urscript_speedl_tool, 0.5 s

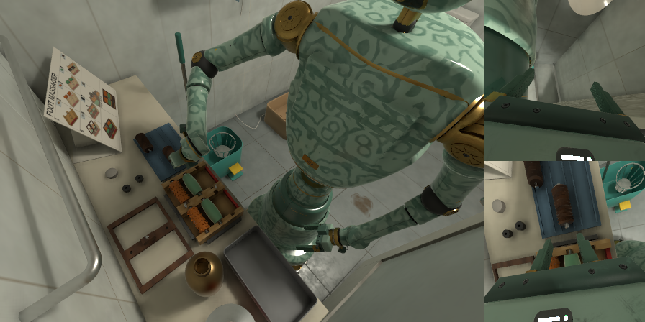R -185 744 495, -38 87 30, 78 13 61, 47. L 317 971 285, -75 64 16, -48 -36 -80, 110. Base. Camera 1606, 5 83 56, 100 -6 0

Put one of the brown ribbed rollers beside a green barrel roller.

speedl(in_tool([0.101, 0.001, 0.111, -0.09, -0.09, -0.06]), a=5) # right
rq_move(146) # right
speedl(in_tool([0.000, 0.000, 0.000, 0.00, 0.00, 0.00]), a=5) # left
rq_move(0) # left
set_base([0.000, 0.000, 0.000])
